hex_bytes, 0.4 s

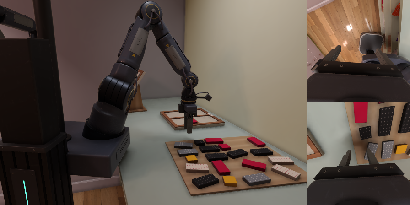R 154 360 933, 0 100 0, 9 0 -100, 48. L -589 123 1153, 0 100 0, 99 0 -14, 110. Base. Camera 436, 0 25 97, 100 1 0

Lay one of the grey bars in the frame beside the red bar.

75EA2389E803803AE68F7800800800800800800000800800800
